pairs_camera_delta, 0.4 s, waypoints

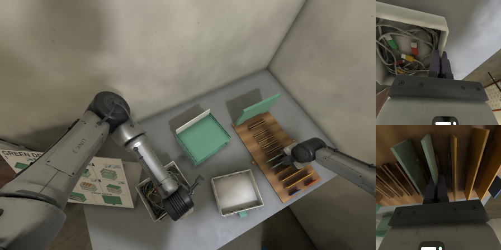R 443 160 775, 0 41 91, 44 82 -37, 3. L -28 295 654, 1 41 91, 57 75 -34, 3. Base. Head 17 66. Camera 815, 0 -41 -91

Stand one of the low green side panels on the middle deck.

R: position x=-19 y=-46 z=-73 rotation rx=-0.4 ry=+4.1 rz=+8.7 grip=-3 | L: position x=+0 y=+0 z=-1 rotation rx=+0.2 ry=-0.2 rz=+0.1 grip=-2 | base forward=+0 left=+0 turn_left=+0.0
